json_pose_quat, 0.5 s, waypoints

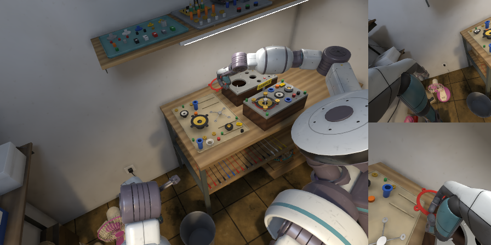R 841 -361 147, 4 1 -100, 94 -33 4, 0, tips 22 45 134, 27 69 137, 9 56 79. L 513 456 293, 0 0 -100, -100 0 0, 119, tips 21 14 152, 30 -130 154, 6 -130 154. Base. Camera 130 503 944, 59 -42 -69, -69 -71 -16
{"right": {"position": [0.841, -0.361, 0.147], "rotation": [0.010, 0.815, 0.580, 0.020], "gripper": 0.000, "thumb": [0.022, 0.045, 0.134], "index": [0.027, 0.069, 0.137], "middle": [0.009, 0.056, 0.079]}, "left": {"position": [0.513, 0.456, 0.293], "rotation": [0.001, 0.707, -0.707, 0.000], "gripper": 0.119, "thumb": [0.021, 0.014, 0.152], "index": [0.030, -0.130, 0.154], "middle": [0.006, -0.130, 0.154]}, "base": [0.000, 0.000, 0.000]}

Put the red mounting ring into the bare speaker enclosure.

{"right": {"position": [0.782, -0.456, 0.173], "rotation": [0.022, 0.802, 0.595, 0.044], "gripper": 0.001, "thumb": [0.027, 0.059, 0.127], "index": [0.031, 0.054, 0.127], "middle": [0.009, 0.056, 0.080]}, "left": {"position": [0.513, 0.456, 0.294], "rotation": [0.000, 0.707, -0.707, 0.000]}}
